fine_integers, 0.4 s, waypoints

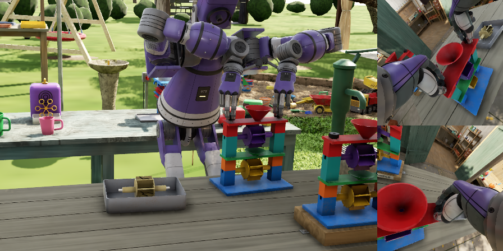R 518 -76 255, 0 0 -100, 83 -56 0, 20, tips 15 29 124, 24 63 125, 7 64 125, -10 44 56. L 509 101 254, -1 0 -100, -86 51 1, 19, tips 15 -30 125, 23 -63 125, 6 -64 125, -10 -43 56. Base. Camera 2097 -772 665, -91 32 -25, 32 95 4
51832,-7587,25470,27710,14784,13,2022,1528,2858,12437,2381,6318,12523,667,6441,12531,-993,4360,5572,50864,10058,25374,15498,-27276,-54,1891,1492,-2957,12458,2325,-6253,12472,574,-6444,12485,-1004,-4273,5556,0,0,0

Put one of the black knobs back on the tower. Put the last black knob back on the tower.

51822,-7631,25381,29304,11308,41,2520,1542,2609,12431,2407,6621,12507,673,6779,12541,-992,4368,5575,50975,10080,25417,12277,-28899,65,2427,1473,-2636,12486,2345,-6566,12481,571,-6775,12487,-1001,-4223,5566,0,-7,0
